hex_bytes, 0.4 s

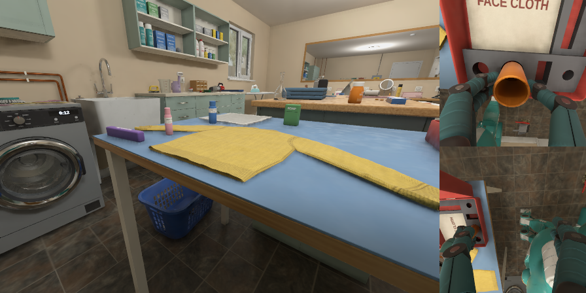R 355 -159 -212, 0 100 0, -60 -1 -80, 126, tips 0 -75 146, 12 74 147, -12 74 147. L 386 51 35, 0 100 1, 80 1 -60, 43, tips 0 30 145, 12 -30 147, -12 -29 146. Base. Head 38 18. Camera 141, 0 31 95, 100 0 0

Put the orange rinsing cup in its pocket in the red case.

8008008008008008000008008008008008008008008008008027FA8EC800800800C7C800800800800800800800800800800800800800800
